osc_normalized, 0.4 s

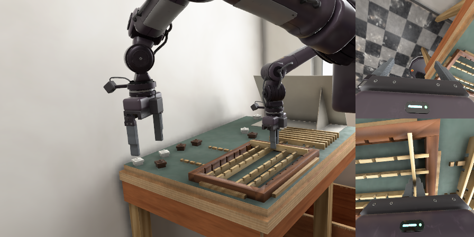R 434 -235 64, 1 0 -100, -1 -100 0, 7. L 477 373 236, 0 0 -100, 31 -95 0, 110. Base. Camera -97 867 462, 67 -71 -22, -74 -67 -8

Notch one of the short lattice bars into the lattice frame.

[-0.001, 0.000, -0.056, 0.000, 0.000, 0.000, 1.00, 0.000, 0.000, 0.000, 0.000, 0.000, 0.000, -1.00, 0.000, 0.000, 0.000]
